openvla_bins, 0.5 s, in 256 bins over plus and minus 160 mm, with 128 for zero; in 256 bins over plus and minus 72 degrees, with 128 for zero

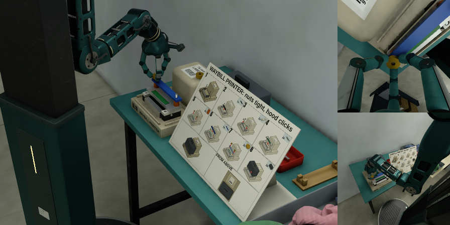R -45 -135 1758, 0 83 55, -73 38 -57, 23, tips 0 -21 151, 17 10 152, -17 10 152. Base. Camera 994, 0 -83 -55

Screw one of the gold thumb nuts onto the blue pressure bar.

128 127 128 128 200 176 15 128 128 128 128 128 128 128 127 128 128 128 128
